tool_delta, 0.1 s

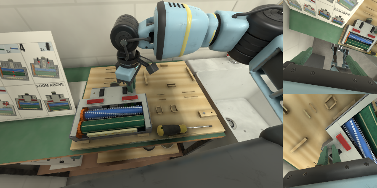R -39 336 296, 0 100 0, -32 0 -95, 14. L -320 101 94, 0 100 0, 98 0 21, 110. Base. Head -12 52. Camera 412, 0 79 62, 100 0 0

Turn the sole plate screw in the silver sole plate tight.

R500500499500500502500 L500500500 B500500500
